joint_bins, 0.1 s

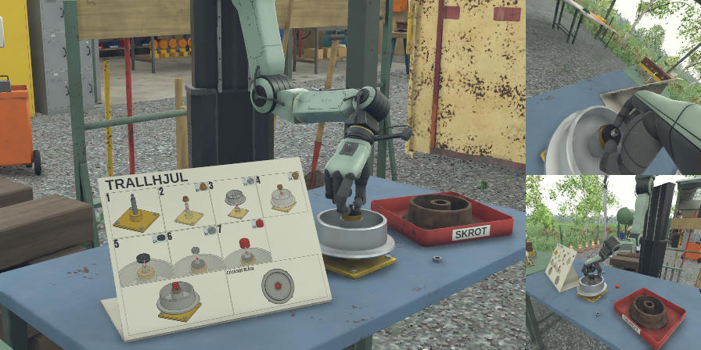R joints -25 10 89 -37 -87 73, 587 99 118, 2 -3 -100, 64 -77 3, 16, tips 23 32 129, 23 80 130, 8 54 76, -14 51 68. Torso joints 827. Base. Camera 2029 -529 614, -93 27 -25, 28 96 0

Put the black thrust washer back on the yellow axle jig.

128 128 128 128 128 128 34 128 125 129 128 131 129 128 128 128 128 128 128 128 128 128 128
